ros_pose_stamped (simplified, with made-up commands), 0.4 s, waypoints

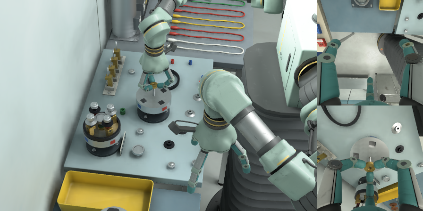R 486 -79 119, 0 0 -100, -34 94 0, 21, tips 0 -20 132, 16 9 132, -16 9 132. L 329 412 329, 0 0 -100, 45 -89 0, 142, tips 0 82 147, 71 -41 147, -71 -41 147. Base. Camera 429 1178 1266, 2 -71 -70, -100 -5 2
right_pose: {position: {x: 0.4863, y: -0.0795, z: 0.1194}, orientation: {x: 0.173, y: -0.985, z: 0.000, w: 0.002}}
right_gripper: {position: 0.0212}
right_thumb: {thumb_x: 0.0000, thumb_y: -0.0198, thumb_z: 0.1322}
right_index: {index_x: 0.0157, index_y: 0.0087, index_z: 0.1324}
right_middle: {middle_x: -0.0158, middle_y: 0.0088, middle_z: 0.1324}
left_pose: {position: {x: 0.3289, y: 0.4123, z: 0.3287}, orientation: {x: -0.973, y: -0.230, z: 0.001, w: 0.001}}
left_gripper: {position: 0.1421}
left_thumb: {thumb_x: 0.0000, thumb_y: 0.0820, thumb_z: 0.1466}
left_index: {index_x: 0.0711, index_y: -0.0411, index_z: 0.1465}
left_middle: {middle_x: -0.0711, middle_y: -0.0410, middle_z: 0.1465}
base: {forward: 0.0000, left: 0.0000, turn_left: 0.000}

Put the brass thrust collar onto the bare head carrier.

right_pose: {position: {x: 0.4864, y: -0.0792, z: 0.1092}, orientation: {x: 0.173, y: -0.985, z: 0.000, w: 0.002}}
right_gripper: {position: 0.0062}
right_thumb: {thumb_x: 0.0000, thumb_y: -0.0181, thumb_z: 0.1315}
right_index: {index_x: 0.0112, index_y: 0.0064, index_z: 0.1302}
right_middle: {middle_x: -0.0122, middle_y: 0.0069, middle_z: 0.1305}
left_pose: {position: {x: 0.3291, y: 0.4123, z: 0.3286}, orientation: {x: -0.973, y: -0.230, z: 0.001, w: 0.002}}
